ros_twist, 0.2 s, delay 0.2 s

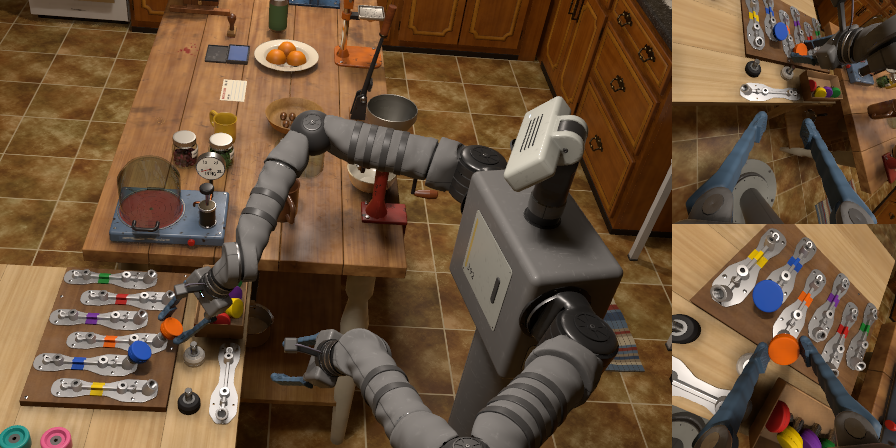R 693 -204 23, 55 -12 -82, 45 -79 42, 46. L 485 10 122, 40 -58 -70, -45 -80 40, 53. Camera 712 994 1346, -22 -73 -65, -97 21 9

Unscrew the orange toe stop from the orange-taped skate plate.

right_twist: {linear: {x: -0.001, y: 0.000, z: 0.002}, angular: {x: -0.39, y: 0.08, z: 0.57}}
right_gripper: {position: 0.037}
left_twist: {linear: {x: 0.000, y: 0.000, z: 0.000}, angular: {x: 0.00, y: 0.00, z: 0.00}}
left_gripper: {position: 0.053}
